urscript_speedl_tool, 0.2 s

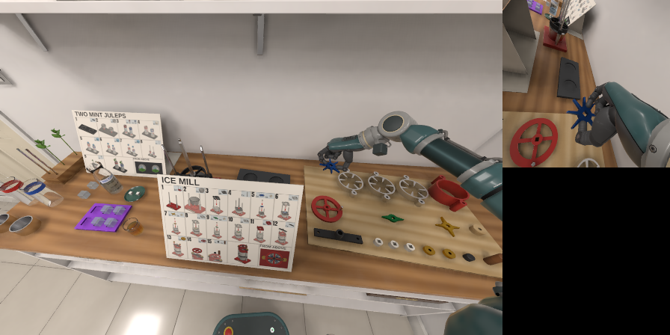R 286 441 432, -7 100 -4, -81 -3 58, 19, tips 17 21 108, 18 66 111, 6 45 63, -10 43 56, -22 42 51. Base. Head -3 46. Camera 629, 0 72 69, 100 0 0

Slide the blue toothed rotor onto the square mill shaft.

speedl(in_tool([0.000, 0.000, 0.001, 0.00, 0.00, 0.00]), a=5)
rq_move(243)
set_thumb([0.000, 0.000, 0.000])
set_index([0.000, 0.000, 0.000])
set_middle([0.000, 0.000, 0.000])
set_ring([0.000, 0.000, 0.000])
set_little([0.000, 0.000, 0.000])
set_base([0.013, 0.087, 0.54])
set_head([0.00, 0.00])
